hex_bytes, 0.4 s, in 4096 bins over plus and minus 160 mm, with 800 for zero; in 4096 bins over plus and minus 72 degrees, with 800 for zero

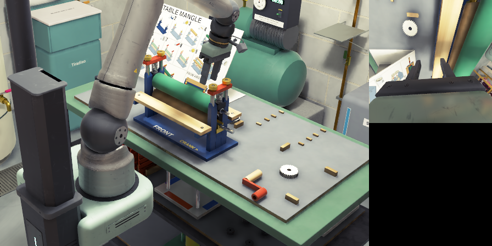R 93 739 1586, -20 98 0, -59 -12 -80, 50. Base. Camera 904, 1 50 87, 100 -2 0

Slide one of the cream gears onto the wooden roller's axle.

B365CBA777E46AC6738B6800800800
